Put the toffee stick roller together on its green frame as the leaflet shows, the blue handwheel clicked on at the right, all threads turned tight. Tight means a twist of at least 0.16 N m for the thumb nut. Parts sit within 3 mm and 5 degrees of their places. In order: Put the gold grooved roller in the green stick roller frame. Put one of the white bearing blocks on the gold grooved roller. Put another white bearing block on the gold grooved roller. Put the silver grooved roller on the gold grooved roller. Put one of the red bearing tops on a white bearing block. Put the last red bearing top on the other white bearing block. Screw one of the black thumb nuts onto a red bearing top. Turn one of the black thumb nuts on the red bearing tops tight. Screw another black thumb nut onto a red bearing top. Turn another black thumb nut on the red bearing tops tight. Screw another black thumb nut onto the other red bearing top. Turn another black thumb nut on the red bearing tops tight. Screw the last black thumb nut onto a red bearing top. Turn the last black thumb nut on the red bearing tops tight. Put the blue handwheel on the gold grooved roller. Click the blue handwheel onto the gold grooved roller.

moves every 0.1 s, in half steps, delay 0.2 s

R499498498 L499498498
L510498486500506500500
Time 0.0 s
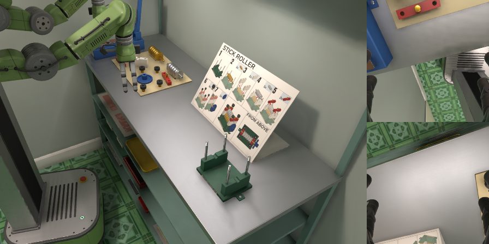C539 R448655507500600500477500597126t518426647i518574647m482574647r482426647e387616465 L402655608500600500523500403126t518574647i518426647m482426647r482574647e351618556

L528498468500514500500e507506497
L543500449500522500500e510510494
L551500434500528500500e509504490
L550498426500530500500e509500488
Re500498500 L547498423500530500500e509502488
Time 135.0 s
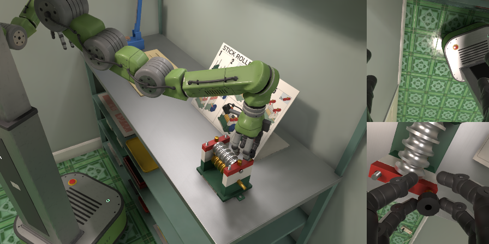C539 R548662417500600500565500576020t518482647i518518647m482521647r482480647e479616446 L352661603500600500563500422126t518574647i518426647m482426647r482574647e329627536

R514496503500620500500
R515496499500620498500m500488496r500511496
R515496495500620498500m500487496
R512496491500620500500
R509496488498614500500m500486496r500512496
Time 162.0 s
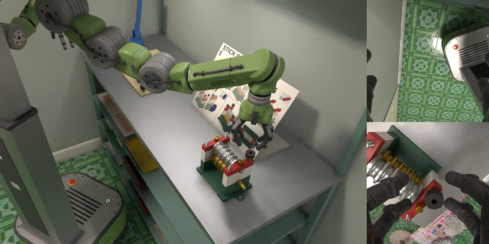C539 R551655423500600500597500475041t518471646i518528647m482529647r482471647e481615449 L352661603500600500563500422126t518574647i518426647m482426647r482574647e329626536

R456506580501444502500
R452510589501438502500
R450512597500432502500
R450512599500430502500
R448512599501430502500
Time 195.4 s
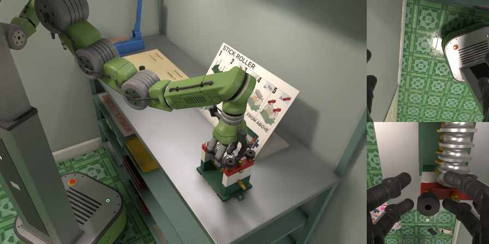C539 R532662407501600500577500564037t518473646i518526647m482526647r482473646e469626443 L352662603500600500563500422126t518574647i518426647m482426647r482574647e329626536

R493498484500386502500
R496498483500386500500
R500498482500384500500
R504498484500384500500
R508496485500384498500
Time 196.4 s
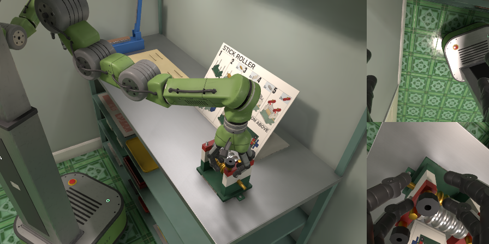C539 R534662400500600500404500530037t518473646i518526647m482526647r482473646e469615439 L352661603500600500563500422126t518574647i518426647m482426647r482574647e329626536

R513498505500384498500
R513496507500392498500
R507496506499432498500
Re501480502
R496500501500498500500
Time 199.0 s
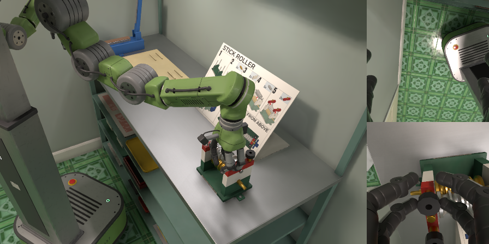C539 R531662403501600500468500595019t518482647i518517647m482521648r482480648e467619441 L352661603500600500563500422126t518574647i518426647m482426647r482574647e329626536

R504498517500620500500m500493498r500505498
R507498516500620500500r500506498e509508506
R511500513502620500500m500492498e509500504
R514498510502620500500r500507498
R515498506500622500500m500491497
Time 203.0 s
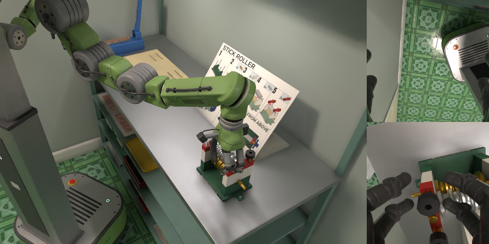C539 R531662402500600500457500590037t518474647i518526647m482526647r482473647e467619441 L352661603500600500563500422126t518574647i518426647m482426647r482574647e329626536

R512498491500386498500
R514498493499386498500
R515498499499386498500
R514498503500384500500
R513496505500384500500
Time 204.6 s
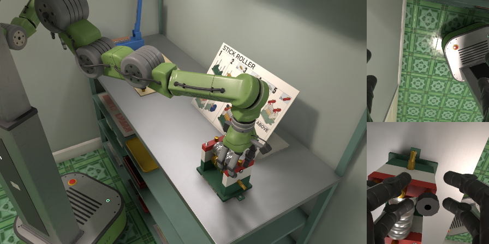C539 R538662401500600500429500430036t518474647i518526647m482526647r482474647e472604439 L352661603500600500563500422126t518574647i518426647m482426647r482574647e329627536

R496498499500508500500t500505500i500496500m500499500r500500499
R494498499500522500500t500508497i500489496m500487495r500512495
R489498495500562500500t500515493i500476489m500473489r500526489
R483498494500600500500t500520489i500469483m500465482r500535482
R481496495500616498500t500514493i500479489m500467484r500533484
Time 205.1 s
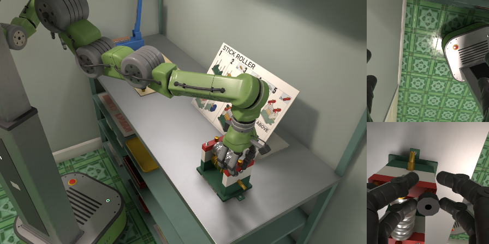C539 R538662401500600500423500436017t518484646i518516646m482521647r482479646e472605439 L352662603500600500563500422126t518574647i518426647m482426647r482574647e329627536

R478496499500620500500t500506497i500491495m500472487r500528487
R479496503500622500500t500499500i500501500m500482493r500518493
R480496506500620500500t500492503i500510505m500492498r500508498
R483496510502620500500t500490503i500513505m500495499r500505499
R485498513502620500500t500495502i500508503m500491497r500509497
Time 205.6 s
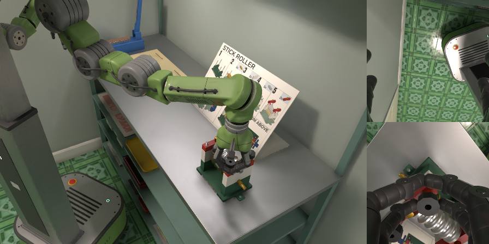C539 R534662400500600500402500522000t518492642i518503640m482519646r482481646e468612440 L352661603500600500563500422126t518574647i518426647m482426647r482574647e329627536

R488498516500620500500t500506497i500492496m500480492r500520492
R494498517500620500500t500517492i500477487m500468484r500532484
R498498518502620500500t500522488i500470482m500460477r500540477
R500496518502620500500t500514493i500480488m500461479r500538479
R504496517502620500500t500507496i500490495m500469485r500530485
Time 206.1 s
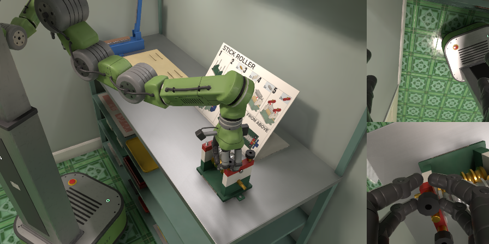C539 R531662403500600499488501599000t518491642i518504640m482520646r482481646e466620442 L352661603500600500563500422126t518574647i518426647m482426647r482574647e329627536

R509496514500620500500t500501500i500499500m500478491r500521491
R512496511500622500500t500494502i500509504m500488496r500511496
R514496510500622498500t500489504i500515506m500495499r500504499
R516496504500620498500t500491503r500505499
R515498499500614500500t500502499i500497499m500483494r500517494
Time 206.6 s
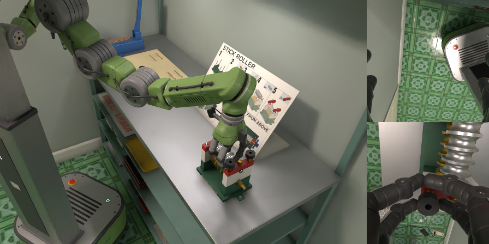C539 R533662408500600500585500553000t518490642i518504641m482520646r482481646e469623443 L352662603500600500563500422126t518574647i518426647m482426647r482574647e329627536

R511498498500594500500t500517493i500477488m500469485r500532485
R508498502500570498500t500528485i500463475m500456472r500545472
R506498499500558498500i500471480r500545472
R504496499500558498500t500514492i500482488m500462477r500540477
R504496499500558500500t500507496i500491495m500470485r500532484
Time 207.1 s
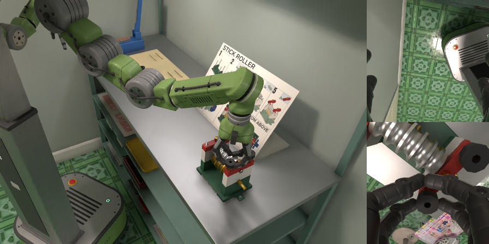C539 R537662408500600500594500465000t518492641i518502639m482518646r482480646e472624442 L352661603500600500563500422126t518574647i518426647m482426647r482574647e329627536

R505496497500556500500t500500499i500499500m500478491r500523491
R503496495500556500500t500493502i500508504m500488496r500514496
R501496494500554498500t500488504i500516506m500496499r500505499
R499498496500536498500
Rt500503499i500497498m500482493r500519492
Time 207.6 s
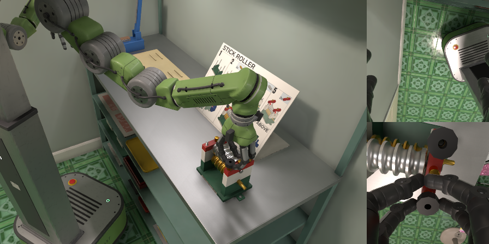C539 R539662407500600500564500423000t518490642i518504640m482520646r482480647e474622441 L352661603500600500563500422126t518574647i518426647m482426647r482574647e329627536

Rt500520491i500474486m500466483r500535482
Rt500531482i500460472m500453468r500548467
Rt500523486i500469478
Rt500515491i500480487m500459474r500543473
R503496505t500509495i500488494m500466482r500536481
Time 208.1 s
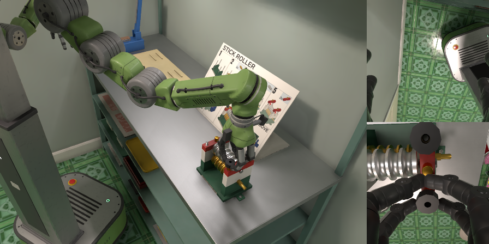C539 R538662406500600500551500414000t518492641i518502638m482518646r482480646e474622441 L352661603500600500563500422126t518574647i518426647m482426647r482574647e329627536

Rt500492504i500503504m500485494r500517494
Rt500479506i500520508m500511500r500488500
Rm500510499r500489499
Ri500518505m500509498r500490498
Ri500514502m500509499r500493499
Rt500499500i500509501m500503501r500499501
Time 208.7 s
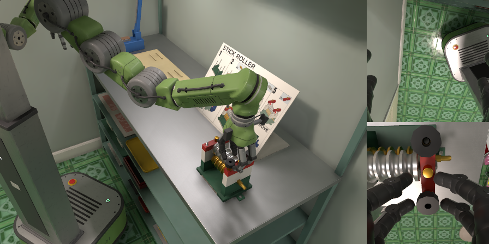C539 R539662406500600500551500414028t518473646i518518645m482525645r482473646e474622441 L352661603500600500563500422126t518574647i518426647m482426647r482574647e329627536

Rm500500502r500502502
Rt500501500i500502500
hold
hold
Rr500501500
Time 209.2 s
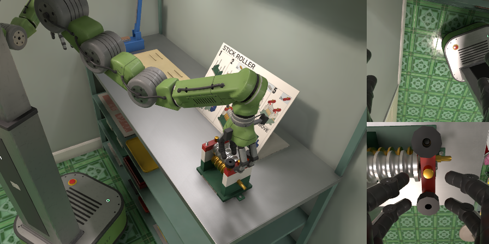C539 R539662406500600500551500414040t518472647i518528647m482528646r482471647e474622441 L352661603500600500563500422126t518574647i518426647m482426647r482574647e329627536

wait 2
R494476509500488500500t500499500r500499500
R491456520500472500500
R488460532500452500500
R484478539500434500500
R484490539500424502500
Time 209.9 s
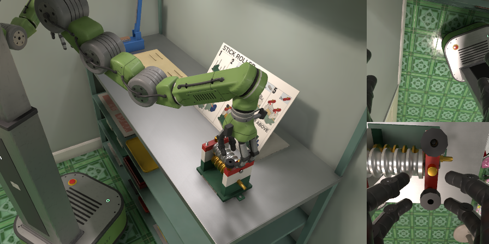C539 R539658408501600500559500419041t518472647i518528647m482528646r482472647e474621442 L352661603500600500563500422126t518574647i518426647m482426647r482574647e329627536

R485494536500422502500
R488498534500424500500
R488500534502424500500
R488500534501424502500
R488500534500424502500
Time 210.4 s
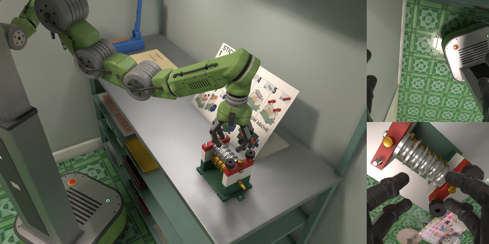C539 R536655418501600499596499473041t518471647i518528647m482528646r482471647e470621448 L352662603500600500563500422126t518574647i518426647m482426647r482574647e329627536

R485500536500422500500
R485502536500424500500
R487502538500424500500
R486504540500424502500
R484504541501424502500
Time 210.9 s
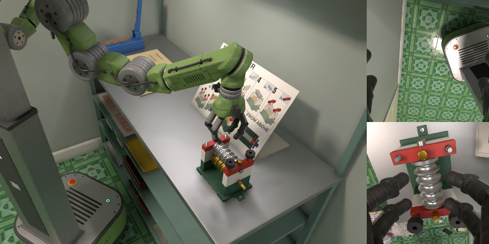C539 R533655428501600500590500543041t518471647i518528647m482528646r482471647e465620454 L352662603500600500563500422126t518574647i518426647m482426647r482574647e329627536

R484504543502424500500
R483504545500424500500
R483506547500424500500
R480508549500424500500
R480508551500424500500
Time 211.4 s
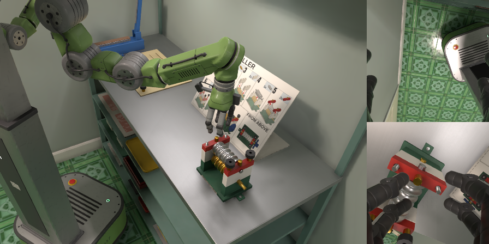C539 R529657440500600500539500592041t518471647i518528647m482528646r482471647e459619460 L352662603500600500563500422126t518574647i518426647m482426647r482574647e329627536

R479508555500426500500
R476510558500424502500
R473512563500424502500
R469516569502424500500
R466518574502424500500
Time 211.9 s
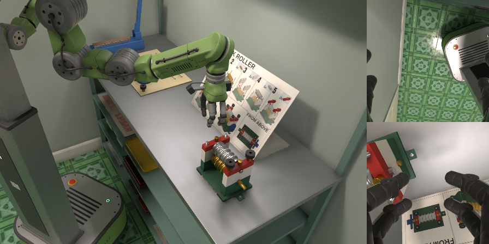C539 R524660454501600499470501595041t518471647i518528647m482528646r482471647e452620467 L352662603500600500563500422126t518574647i518426647m482426647r482574647e329627536

R463520580500424500500
R459524585500428500500e461524528
R456530592501434502500e461528526
R453532594501440502500e460518523
R452528591502448500500e459512519
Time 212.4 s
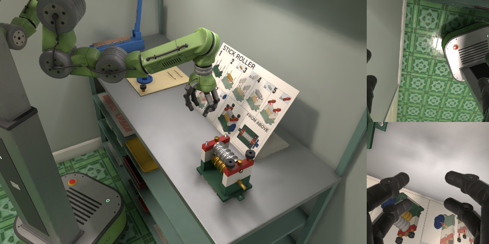C539 R516665475501600499415501553041t518471647i518528647m482528646r482471647e441623475 L352662604500600500563500422126t518574647i518426647m482426647r482574647e329627536

R450530591502458500500e461514517
R450532591502466500500
R452532591500472500500
R450532591500476500500
R450532591502482500500
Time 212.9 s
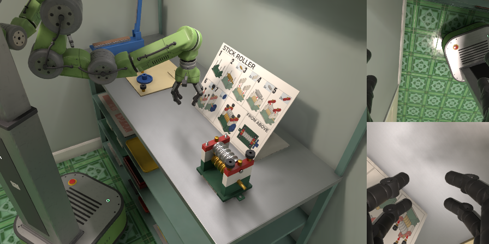C539 R503674500500600500400500510041t518471647i518528647m482528646r482471647e431628480 L352662603500600500563500422126t518574647i518426647m482426647r482574647e329627536

R448532588502486500500
R444528588502490500500
R442524587502492500500
R437518584
R430512580502498500500
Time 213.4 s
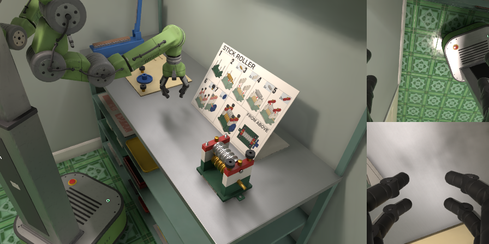C539 R490682525501600499400501493041t518471647i518528647m482528646r482471647e426634484 L352662604500600500563500422126t518574647i518426647m482426647r482574647e329627536

R418496567
R409480553504498501500
R406468531
R412464516501500502500
R433486507
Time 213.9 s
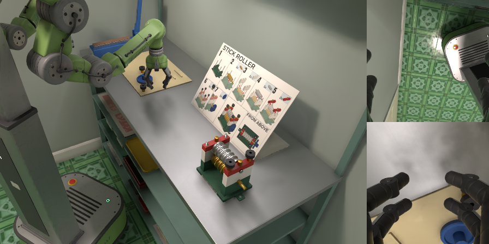C539 R470684545501600499401501490041t518471647i518528647m482528646r482471647e421636487 L352662604500600500563500422126t518574647i518426647m482426647r482574647e329627536

R458512504
R482516500
hold
hold
hold
